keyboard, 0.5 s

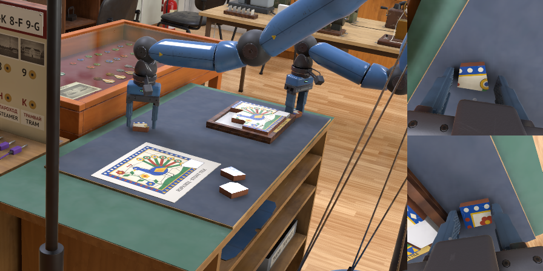R 379 655 1953, 0 100 0, 71 0 70, 51. L -118 656 1693, 0 100 0, 100 0 1, 64. Base. Camera 687, 4 37 93, 99 -10 0

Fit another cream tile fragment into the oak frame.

L> x52
